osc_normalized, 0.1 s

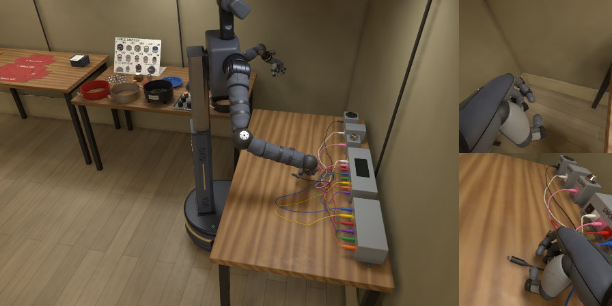R 350 -468 879, -24 25 -94, 74 68 0, 12, tips 17 28 106, 17 66 108, 6 43 74, -10 40 66, -21 39 59. L 441 350 1024, 14 -31 -94, -91 -42 0, 12, tips 17 -27 107, 17 -66 108, 6 -44 74, -10 -40 66, -21 -39 60. Base. Camera -182 -1757 2032, 11 79 -60, 99 -14 -1

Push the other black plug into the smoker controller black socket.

[-0.026, 0.035, -0.026, -0.003, -0.013, 0.013, 0.76, 0.000, 0.000, 0.000, 0.000, 0.000, 0.000, 0.000, 0.000, 0.000, 0.000, 0.000, 0.000, 0.000, 0.000, 0.000, 0.000, 0.000, 0.000, 0.000, 0.000, 0.000, 0.74, 0.000, 0.000, 0.000, 0.000, 0.000, 0.000, 0.000, 0.000, 0.000, 0.000, 0.000, 0.000, 0.000, 0.000, 0.000, 0.000, 0.000, 0.000]
